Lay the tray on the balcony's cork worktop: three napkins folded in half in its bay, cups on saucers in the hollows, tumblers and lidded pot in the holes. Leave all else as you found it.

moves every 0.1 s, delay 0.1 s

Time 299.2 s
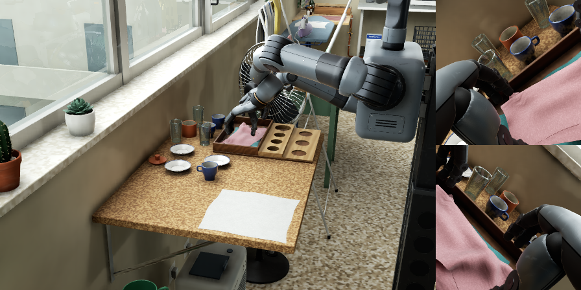C522 R538672754482598499402482504070t517503623i527590625m506591624r484590621e650661732 L525675713497600504595504469070t517496623i528410624m506410624r484410621e545582626

R503482484499509492500 L509480489499501500500
R503482487499508493500 L506480488
R503484489499506494500 L505481489
R503485491499505495500 L504484491
R502489493499504496500 L502488493
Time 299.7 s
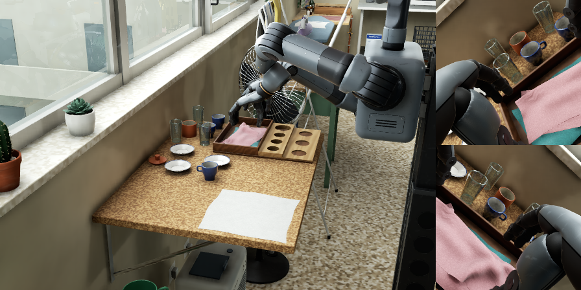C522 R540663748494600499402494519070t517503623i527590625m506591624r484590621e644660734 L529665707497600504595504468071t517497623i528410625m506410625r484410621e544573620

R501492495499503498500 L501491494
R501496498
L500499499
hold
hold
R498499492t500506500i500496500m500495500r500495500 L498499492t500493500i499506500m500505500r500504500
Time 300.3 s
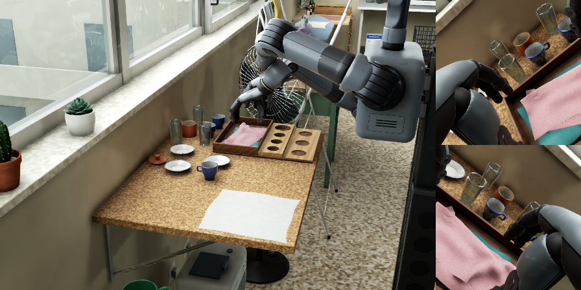C522 R540661746496600498402496522070t517503623i527590625m506591624r484590621e643660734 L529663705497600503595504468071t517497623i528410625m506410625r484410621e544571619

R496498482 L496498482
R494497471500500499500i500496500m500495500r500495500 L494497471m500505500r500504500
R493496463t500501500i500500499m500499500r500497500 L493496463500499499500t500496500i500502500m500501499r500504500
R493497460t500507500i500497500m500498500 L492496460t500491500i500505500m500503499
R493497460t500501500i500498500 L492497461t500500501i500501500m500501500
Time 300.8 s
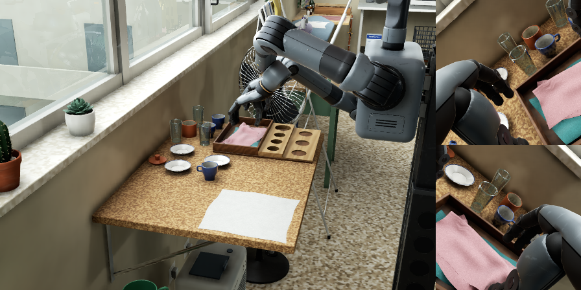C522 R538660733496600498402497522060t517509623i527586624m506586624r484584621e638661732 L526661692498600503595503468058t517490623i527416625m506415624r484415621e541566605

R494498461t500505500i500496500m500498500 L494498461t500502500
R494498462500500499500t500498500i500499500 L494498461
R494498461 L494499461
R494499460 L493499461500500499500
R494500461 L494499461e505492466
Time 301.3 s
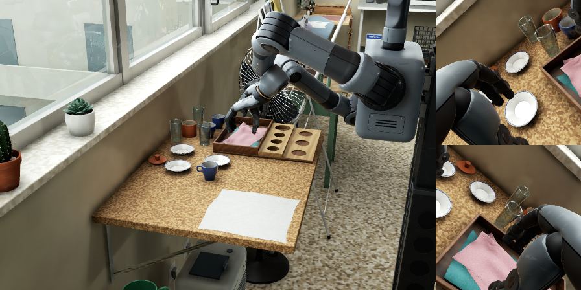C522 R535659712497600498402498522056t517511623i527583625m506584625r484584621e630663728 L523660671498600504595503468057t517490623i527417625m506416625r484416621e541562586

R494499461 L494499461
R495499461500499499500 L495500461
R495500462 L495500462
R495500462 L495500461
R495500461 L495500461499500499500
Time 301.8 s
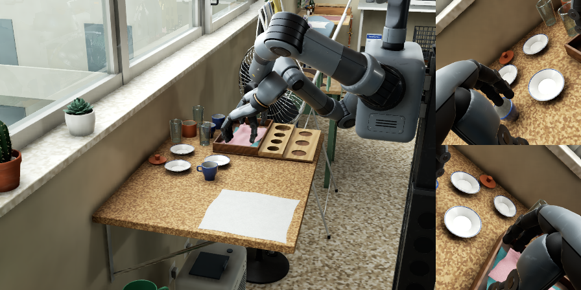C522 R532659691498600498402498521056t517510623i527583625m506584625r484584621e619664722 L520660650499600504595503468058t517490623i527417625m506416625r484416621e546559566

R496500460 L495500460
R496501460 L495501459e520502462
R495502459 L495502458e523505460
R495503458 L495503458e525517455
R495504457 L496504456e531524450
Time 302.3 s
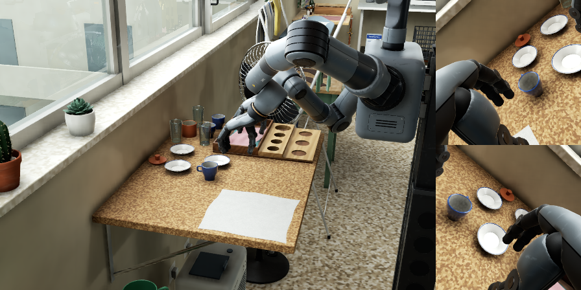C522 R529660669498600498402499521056t517510623i527583625m506584625r484584621e609664712 L518661627500600503595502468058t517490623i527417625m506416625r484416621e558563543

R496504456e477491489 L495505455e536525454
R497505457e473485498 L496506455e539524460
R497507460e472483499 L497506457
R497508461500500500500e472482496 L497507459
R498508461e473481493 L498508460
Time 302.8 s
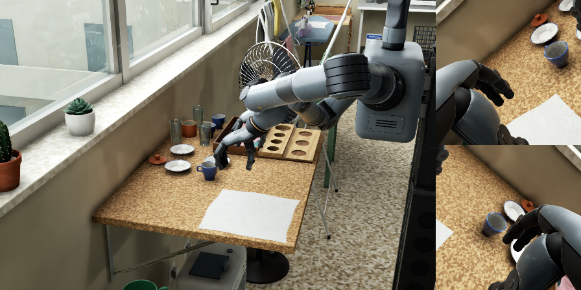C522 R527663645498600498402499521056t517510623i527583625m506584625r484584621e595657707 L516664603500600503595501468058t517490623i527417625m506416625r484416621e579575523

R499509463e476481492 L499509461
R500509465e477481492 L500510463
R502510468e479481492 L502511467e525505493
R503512471e482482491 L503512470e520499496
R504515476e489491489 L504515474
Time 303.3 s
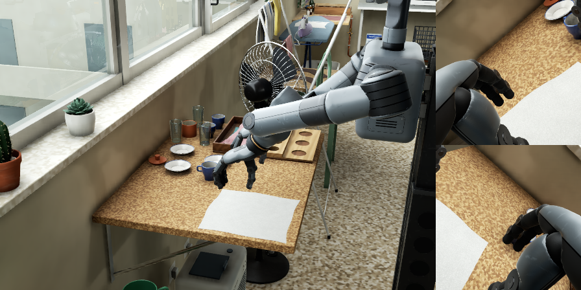C522 R527668626498600499402499521056t517510623i527583625m506584625r484584621e583646702 L517669583500600503595501468058t517490623i527417625m506416625r484416621e594579517

R506518479e497500487 L505518477e509498499
R508522481e503505488 L507523482e500496501
R508525485 L508526485
R506523490 L507522490
R505516495 L505515495
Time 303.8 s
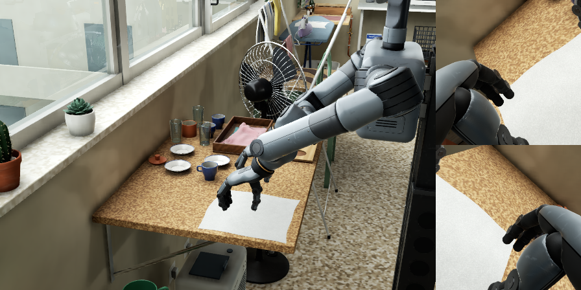C522 R531680616498600499402499521056t517510623i527583625m506584625r484584621e583648697 L520681573500600503595501468058t517490623i527417625m506416625r484416621e595579517

R503508498 L502508498
hold
R500500500
hold
L501500500
R501502500 L501503500
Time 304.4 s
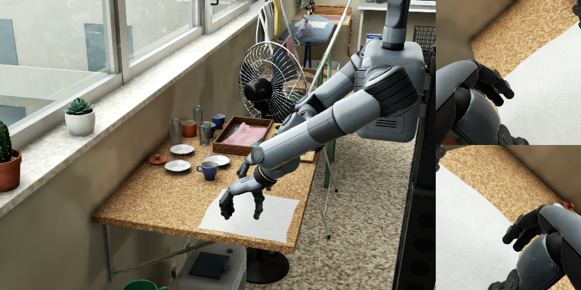C522 R532683615498600498402499521056t517510623i527583625m506584625r484584621e584649696 L521684572500600503595501468058t517490623i527417625m506416625r484416621e594579518

R502506500 L501506500
R503510499 L500510500
R503512499 L500512499
R504512499500500501500 L500512500
R503511499 L501511500
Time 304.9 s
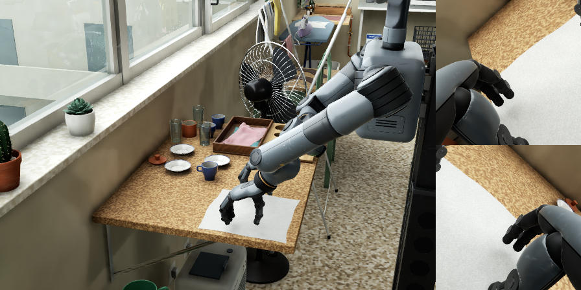C522 R533687614498600498402499521056t517510623i527583625m506584625r484584621e585650696 L521688572500600503595501468058t517490623i527417625m506416625r484416621e591579518

R502508499 L501508500
R502505500 L501505500
R502503500 L501503500
R501501500
hold
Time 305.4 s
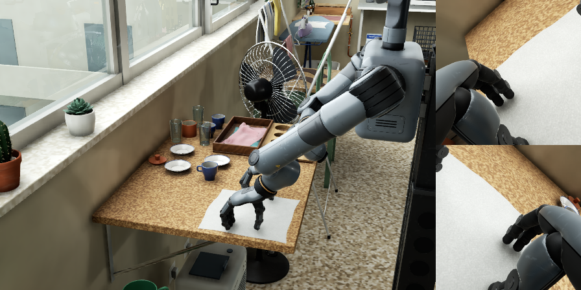C522 R534691614497600498402498521056t517510623i527583625m506584625r484584621e586651696 L522692572500600503595501468058t517490623i527417625m506416625r484416621e587579519

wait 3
R500501500 L500501500
R500503500 L500502500
R500504500 L500503500
R500504500 L500504500
R500505500
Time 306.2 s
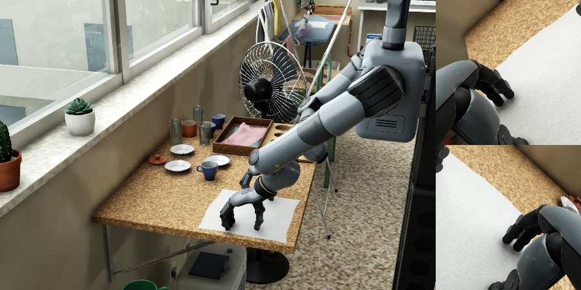C522 R534691614497600498402498521056t517511623i527583625m506584625r484584621e586651696 L521692572500600503595501468058t517491623i527417625m506416624r484416621e585579519

R499504500500501500500
Rt501498500 L500503499500500500500t501499501
Rt501498501 L500502499
hold
R500504501 L500502499
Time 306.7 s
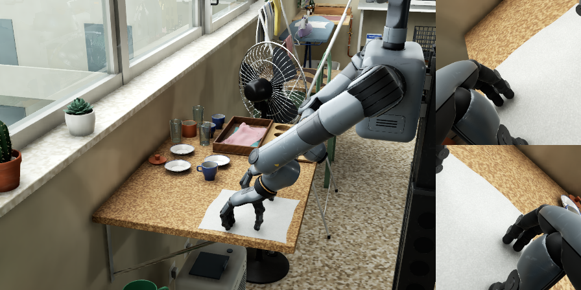C522 R534691614498600497402498522056t516510623i527583625m506583624r484584621e587652696 L521692572500600502595501468058t516491624i527417625m506416624r484416621e585579519

hold
Lt502498500
R500505500t501498500
hold
Rt502497500
R500504500500500500500 Lm500501500
R499504500500500499500t502497500
hold
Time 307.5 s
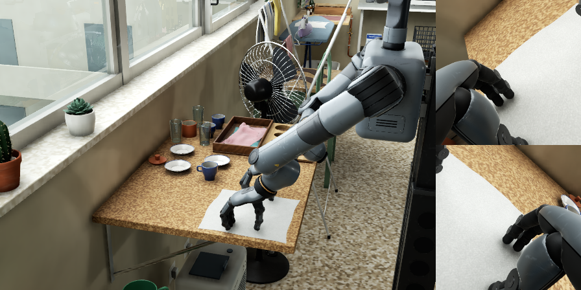C522 R534691614498600497402499522056t517511624i527583625m506583624r484584621e587652696 L522692572500600502595501468058t516490624i527417625m506416624r484416621e586579519

R500504500 Lt502498500
Lt503498500
Rm500501501
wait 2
Rt500504500i500495500m500495500r500495500 Lt501494500i499505500m500505500r500505500
hold
R500504500500500500500t500505500i500495500r500495500 Li500505500r500505500
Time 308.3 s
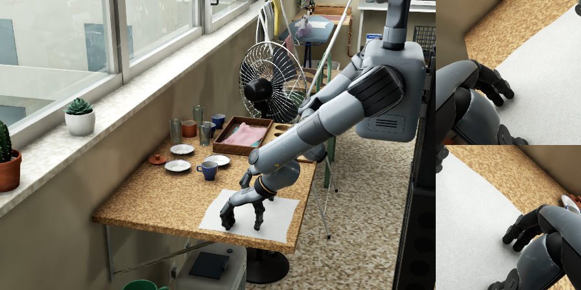C522 R534691614498600497402499522055t517510624i527581625m506582624r484582621e587652696 L522692572500600502595501468056t516490623i527419625m506417624r484418621e586579519

Ri500495500m500495500r500495500 L500501499t501494500i500505500m500505500r500505500
R500504501501500501500i500495500m500495500r500495500 Li500505500m500505500r500505500
Rt501505500i500495500m500495500r500495500 L499502499i500505500m500505500r500505500
R499504501i500495500m500495500r500495500 Lt500495500i500505500m500505500r500505500
Rt501505500i500495500m500495500r500495500 L499503500500500501500i500505500m500505500r500506500
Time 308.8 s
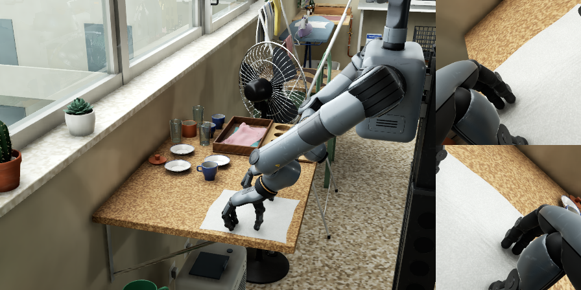C522 R534691614498600498402498521046t516512624i526573625m506576624r485574621e587652696 L522692572500600503595501468048t516489623i526426625m506423625r485426621e586579519

Rt500506500i500495500m500495500r500495500 Lt501494500i500505500m500505500r501506500
Ri500495500m500495500r500495500 L499502499t501498500i500505500m500505500r501506500
R498504501501500502500t500506500i500495500m500495500r500495500 Li500505500m500505500r501506500
Rt501507500i500495500m500495500r500495500 L498502498501499501500i500505500m500505500r501506500
Rt501502500i500495500m500495500r500495500 Li500505500m500505500r501506500
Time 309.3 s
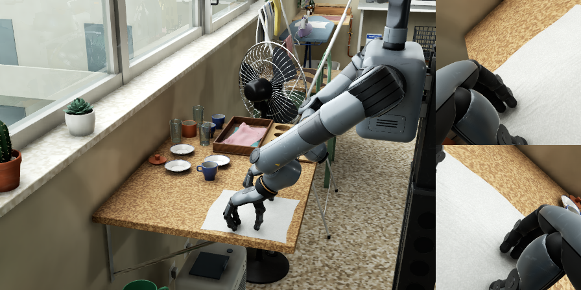C522 R534691613497600498402497521038t516513624i525566625m506568624r486567621e587652696 L522692572499600503595502468041t516489623i525434625m506429625r486435621e586579519

Ri500495500m500495500r500495500 L500502499500500501500i500505500m500506500r501506500
R498505501501501501500i500495500m500495500r500495500 L499502499i500505500m500505500r501506500
R498504501i499495500m500495500r500495500 Li500505500m500506500r501506500
Ri499495500m500495500r500495500 Li500505500m500506500r501506500
Ri499494500m500495500r500494500 Li500505500m500506500r501506499
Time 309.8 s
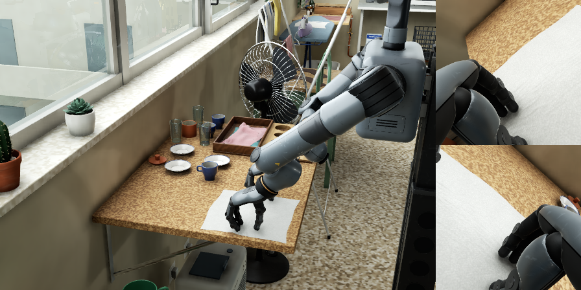C522 R534691614496600498402497522031t516512624i525559625m506561625r486559621e587652696 L522692572498600503595502468033t515489623i525441625m506437625r487444621e586579519

Ri499494500m500495500r500494500 Li499505500m500506500r501506499
Ri499494500m500495500r501494500 Li499505500m500501499r501506500
Ri499494499m500495500r501494500 Lt501498500i499506500
Ri500495499m500495500r500494500 Li499506499
Ri500496499m500495500 Lt501488499i500504498m500503499r500499500
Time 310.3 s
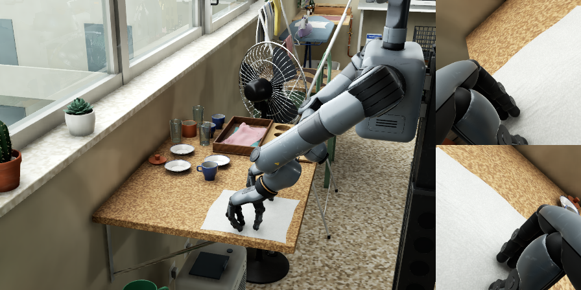C522 R534691614496600498402497522023t516512624i524550625m506553625r487550621e587652696 L522692572498600503595503468027t516488623i524449625m506440624r487452621e586579519

Rt501508500i500499500 Lt502475496i499509495m500507498
Rt502521498i499494498m500497498 Lt503463491i499514492m500511496
Rt503534493i499486494m500493496 Lt504462489i499514493m500510496r500501500
Rt504543487i499482490m500490494 Lt503476492i499512495m500509498
Rt504534488i499486492m500491496 Lt504479492i499514493m500506499
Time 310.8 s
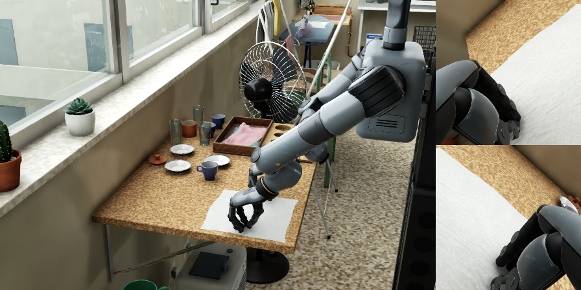C522 R534691613496600498402497522000t517530622i523541621m506546622r487547621e587652696 L522693572498600503595503469000t516464620i523456622m506451620r487451621e586580519

Ri499488493m500494498 Lt501503504i500497502m500496505
Lt501500503m500499504
Rt504525490 Lt501498503m500500503
Rt504525489 Lt502496501
Li500498500m500497500r500496500
